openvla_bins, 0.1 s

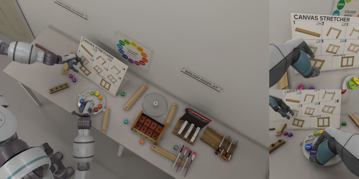R -401 127 1720, -55 -5 83, 64 -67 38, 15, tips 22 33 154, 23 83 155, 9 55 83. L -439 -176 1748, 43 60 68, -45 79 -42, 31, tips 21 -23 154, 22 -93 155, 9 -54 93. Base. Camera 1682, 10 -42 -90

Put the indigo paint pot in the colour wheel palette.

128 128 128 128 128 128 34 129 127 128 128 128 128 128 128 128 128 128 128 128 128 128 65 128 128 128 128 128 128 128 128 128 128 128 128
